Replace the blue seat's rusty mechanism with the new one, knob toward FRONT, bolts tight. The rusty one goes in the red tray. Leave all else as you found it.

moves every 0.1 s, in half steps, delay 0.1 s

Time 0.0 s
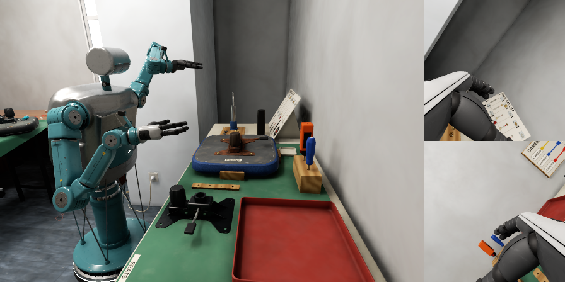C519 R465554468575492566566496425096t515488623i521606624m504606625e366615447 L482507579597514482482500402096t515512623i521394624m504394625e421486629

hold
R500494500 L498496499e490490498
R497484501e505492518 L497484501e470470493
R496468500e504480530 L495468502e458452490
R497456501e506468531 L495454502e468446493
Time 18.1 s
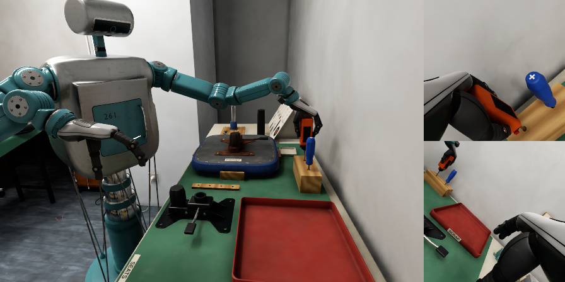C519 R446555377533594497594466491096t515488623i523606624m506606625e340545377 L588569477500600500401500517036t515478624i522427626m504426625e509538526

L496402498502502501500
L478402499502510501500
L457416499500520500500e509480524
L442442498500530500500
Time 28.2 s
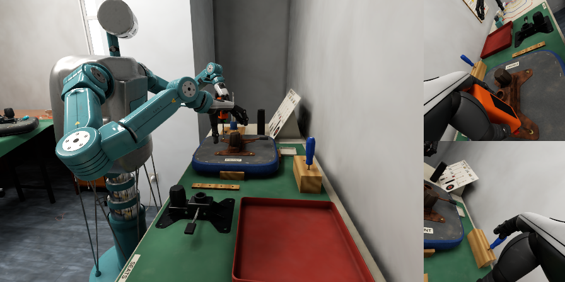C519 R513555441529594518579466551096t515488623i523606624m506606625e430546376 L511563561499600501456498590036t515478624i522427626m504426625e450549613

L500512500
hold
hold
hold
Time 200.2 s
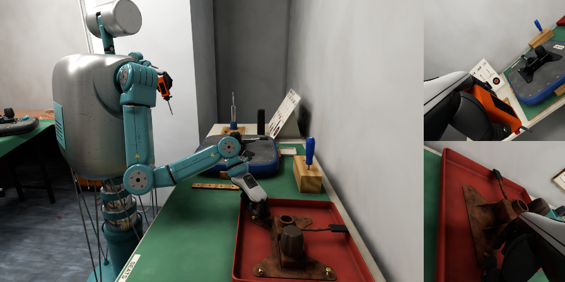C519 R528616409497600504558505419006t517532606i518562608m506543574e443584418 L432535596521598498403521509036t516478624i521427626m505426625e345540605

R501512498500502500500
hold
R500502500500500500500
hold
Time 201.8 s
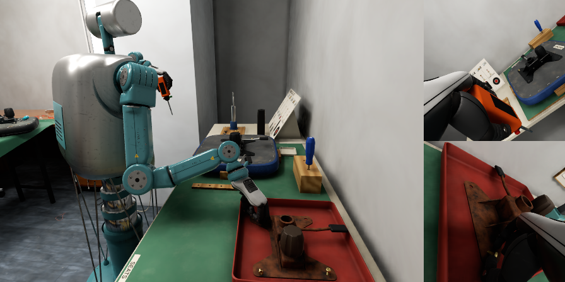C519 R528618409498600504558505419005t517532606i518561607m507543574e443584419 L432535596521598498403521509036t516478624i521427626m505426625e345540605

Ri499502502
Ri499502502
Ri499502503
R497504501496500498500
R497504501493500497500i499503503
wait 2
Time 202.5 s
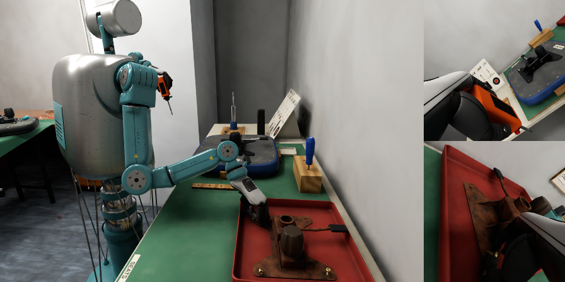C519 R528618409500600501558501419006t517532606i518562608m507543574e442584419 L432535596521598498403521509036t516478624i521427626m505426625e345540605

hold
Rt500504500i500495500
Ri501495500
Ri501494500
Rt501502500i501495500
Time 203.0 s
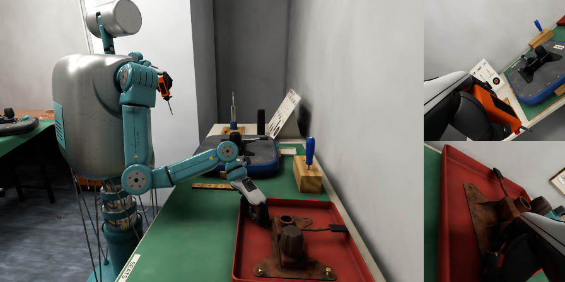C519 R528618409500600501558501419000t517535606i519557608m507543574e442584419 L432535596521598498403521509036t516478624i521427626m505426625e345540605

Rt500502500i500495500
Ri500495500
R499506502t500502500
Rt500498500i500501500
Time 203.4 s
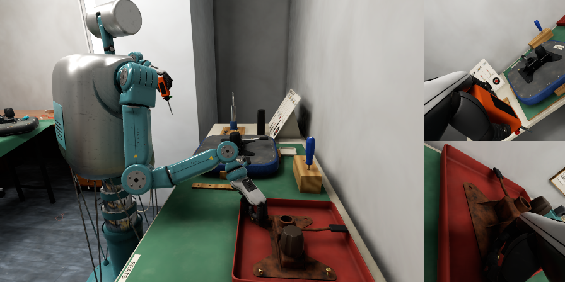C519 R528618409500600501558501419000t517537606i519552608m507543574e442584419 L432535596521598498403521509036t516478624i521427626m505426625e345540605

Rt500500499i500499499m500500499
R499504502t501502498i501497498m500500497
hold
R499504502t500503499m500500497
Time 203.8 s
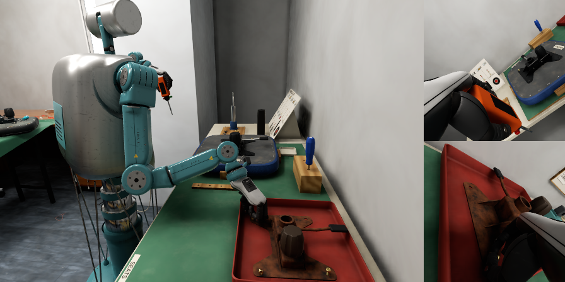C519 R528618409499600501558501419000t518537605i520552607m507543572e442584419 L432535596521598498403521509036t516478624i521427626m505426625e345540605

Rm500500497
R500506500m500500497
Rm500500497
Rm500500497
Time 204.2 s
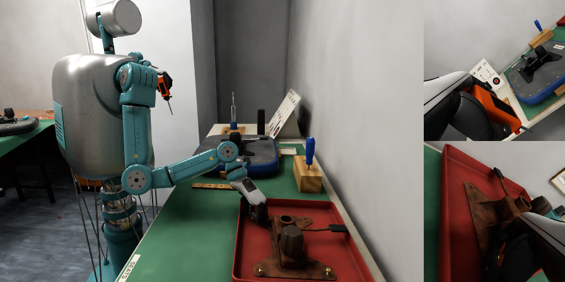C519 R528619409500600501558501419000t518537605i520552606m507543568e442584419 L432535596521598498403521509036t516478624i521427626m505426625e345540605

hold
R500504500m500501498
hold
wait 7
R500500500e501498492
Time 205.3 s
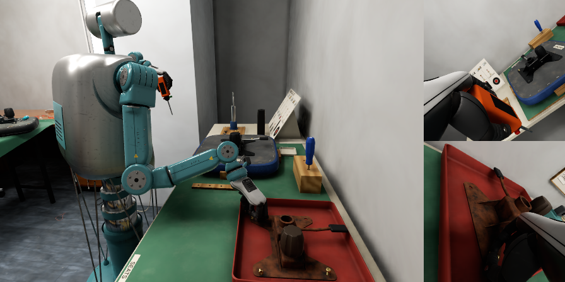C519 R528619409500600501558501419000t518537605i520552607m507545565e442584419 L432535596521598498403521509036t516478624i521427626m505426625e345540605

R499498502e502494486
R499496502e502492481
R500492500e504492482
R500490500e504494486
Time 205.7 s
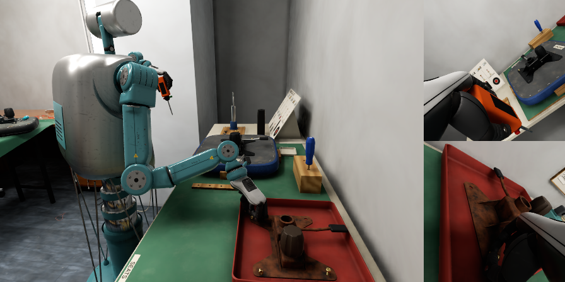C519 R528618409499600501558501419000t518537606i520552607m507545565e442583416 L432535596521598498403521509036t516478624i521427626m505426625e345540605

R500490500
hold
hold
hold
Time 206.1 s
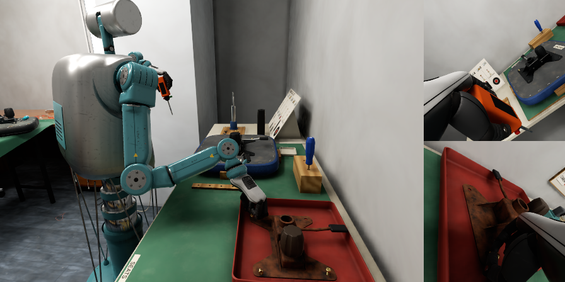C519 R528616409499600501558501419000t518537606i520552607m507545565e442582415 L432535596521598498403521509036t516478624i521427626m505426625e345540605

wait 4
R501500498
hold
hold
hold
R500492500
R503484499
R503476499
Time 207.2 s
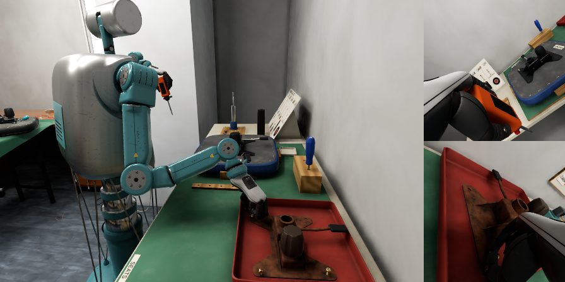C519 R528615409499600501558501419000t518537606i520552607m507545565e443582415 L432535596521598498403521509036t516478624i521427626m505426625e345540605

R503470499
R504458502
R507446505498498499500
R509432519496492498500
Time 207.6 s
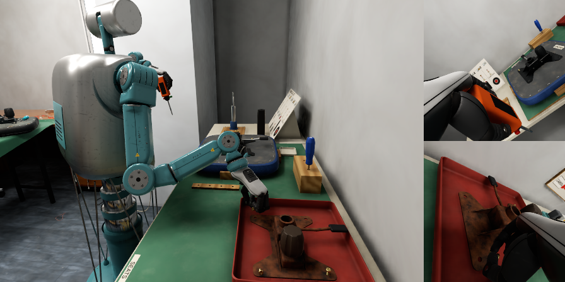C519 R529608409499600501558501419000t518537606i520552607m507545565e446582414 L432535596521598498403521509036t516478624i521427626m505426625e345540605

R510424537496484498500
R510420557495476496500e542492488
R510424572493470495500e545490492
R508438586493466495500e548492501
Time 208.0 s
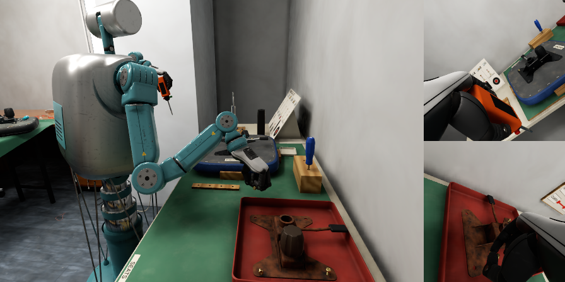C519 R531592418503600497569496427000t518537606i520552607m507545565e455580412 L432535596521598498403521509036t516478624i521427626m505426625e345540605

R506452595497462497500e546494509
R505466598500460500500e544496515
R505474598500460500500e544496519
R503480597502460501500
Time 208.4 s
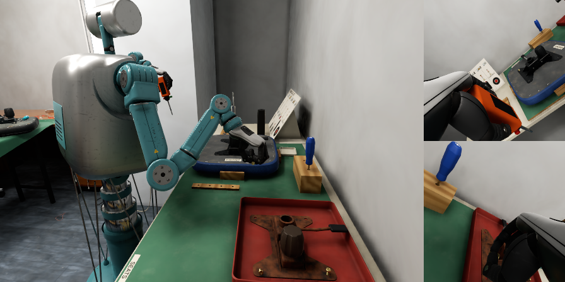C519 R532582438506600496586493449000t518537606i520552607m507545565e464579415 L432535596521598498403521509036t516478624i521427626m505426625e345539605

R503480597502460501500
R502480599502460501500e536508557
R502480599502460501500e527516577
R500480600502460501500e525510572
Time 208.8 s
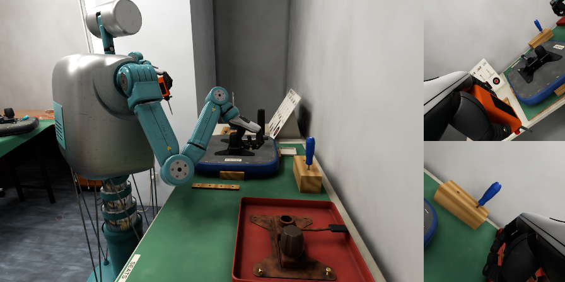C519 R532578459506600497597493476000t518537606i520552607m507545565e472580426 L432535596521598498403521509036t516478624i521427626m505426625e345540605

R497480601503460499500t500502500i500496499m500500499
R488484602501460498500
R476490603501462498500
R467492604503462497500
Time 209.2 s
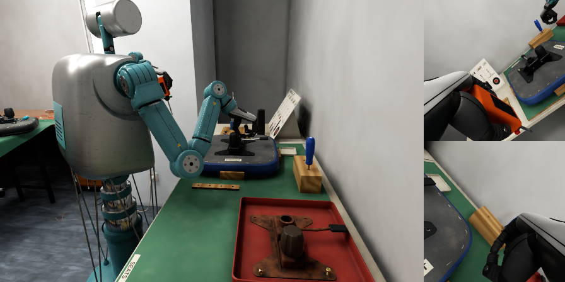C519 R531574480508600499600492504000t518537606i519551608m507544564e478580437 L432535596521598498403521509036t516478624i521427626m505426625e345539605

R462494606503462497500
R459496604503462497500
R459496604503462497500
R461496603503462497500
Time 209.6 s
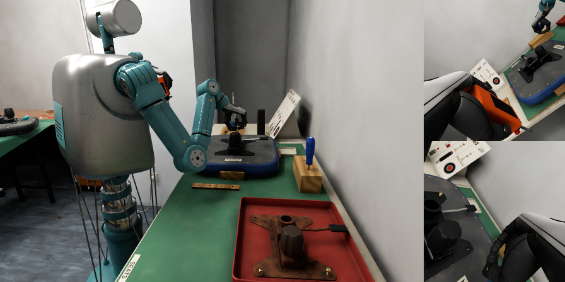C519 R523573503510599503594490531000t518537606i519551608m507544564e479580448 L432535596521598498403521509036t516478624i521427626m505426625e345539605

R463496604502462496500
R469502604502462496500
R476510605502460501500e513488541
R487520604499460502500e531476529
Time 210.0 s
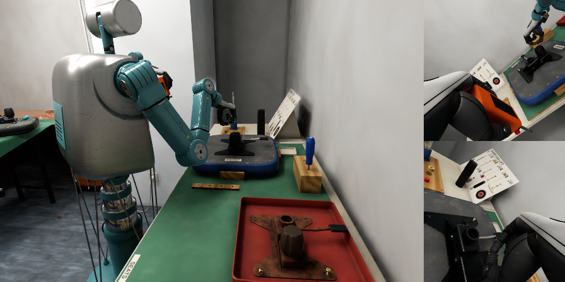C519 R515573525511599506582488556000t518537606i519551608m507544564e480578458 L432535596521598498403521509036t516478624i521427626m505426625e345540605

R497526601498460504500e533474530
R502532599498460505500e535468531
R503536597498462505500t501503499i501496497e536466533
R509548585493466501500e536464527
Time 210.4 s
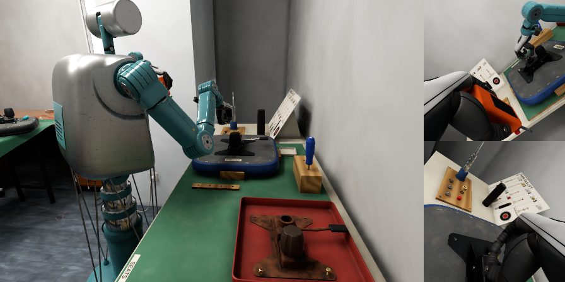C519 R514578547506600506562492578000t518537606i519551608m507544564e488571466 L432535596521598498403521509036t516478624i521427626m505426625e345539605

R512562567488470497500e529468524
R515566541487478494500e515480515
R513562521488486493500
R510550507491492492500
